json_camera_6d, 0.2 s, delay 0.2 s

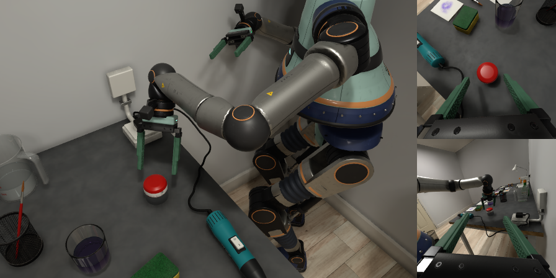R 52 -266 1041, -45 65 -61, -83 -5 56, 80. L -131 72 855, -9 97 23, -98 -13 15, 80. Camera 721, 0 -74 -68
{"right": {"position": [0.052, -0.266, 1.041], "rotation": [-0.331, -0.755, -0.566, -0.829, -0.055, 0.557], "gripper": 0.080}, "left": {"position": [-0.131, 0.072, 0.855], "rotation": [-0.174, 0.215, -0.961, -0.980, -0.129, 0.148], "gripper": 0.080}}

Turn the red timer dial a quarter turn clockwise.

{"right": {"position": [0.052, -0.266, 1.040], "rotation": [-0.331, -0.755, -0.566, -0.829, -0.054, 0.557], "gripper": 0.080}, "left": {"position": [-0.136, 0.107, 0.865], "rotation": [-0.174, 0.215, -0.961, -0.980, -0.130, 0.148], "gripper": 0.080}}
